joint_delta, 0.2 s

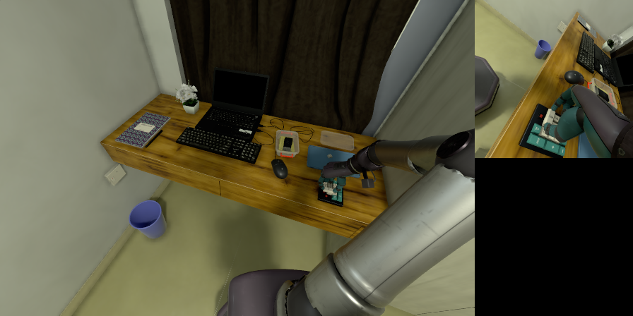R joints 53 36 22 97 19 55 -112, 450 -195 60, -5 -14 -99, 41 90 -15, 17, tips 15 24 124, 15 67 125, 7 45 67, -10 41 59, -22 41 53. Torso joints 559. Base. Camera 21 153 694, 68 1 -74, 1 -100 0

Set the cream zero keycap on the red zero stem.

R501504502499478525472485t500506499i501495498m500500500r500500500l500500500 B500500500
